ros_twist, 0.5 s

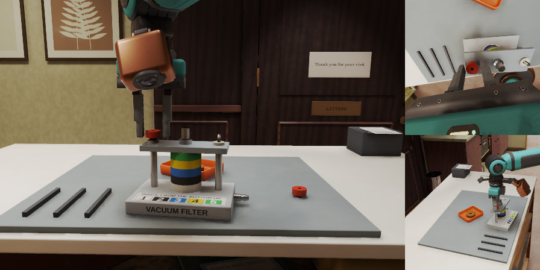R 763 17 141, 0 1 -100, -47 -88 -1, 34. Base. Camera 219 211 231, 87 -47 -17, -47 -88 0

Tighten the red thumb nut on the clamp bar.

twist: {linear: {x: 0.001, y: 0.001, z: -0.001}, angular: {x: -0.01, y: 0.00, z: -0.02}}
gripper: {position: 0.000}
cmd_vel: {linear: {x: 0.000, y: 0.000}, angular: {z: 0.000}}
